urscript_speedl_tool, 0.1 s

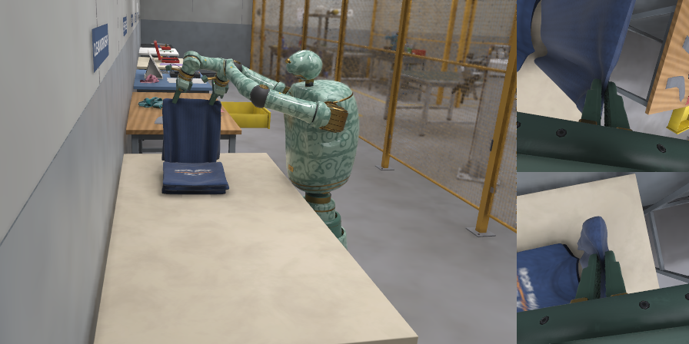R -376 406 2361, -40 90 17, -16 -25 96, 8. L -203 408 2384, -35 82 44, -14 -52 85, 6. Base. Camera 741, 2 30 95, 100 -5 0

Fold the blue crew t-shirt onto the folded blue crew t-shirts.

speedl(in_tool([0.000, 0.000, 0.000, 0.00, 0.00, 0.00]), a=5) # right
rq_move(236) # right
speedl(in_tool([0.000, 0.000, 0.000, 0.00, 0.00, 0.00]), a=5) # left
rq_move(245) # left
set_base([0.000, 0.000, 0.00])
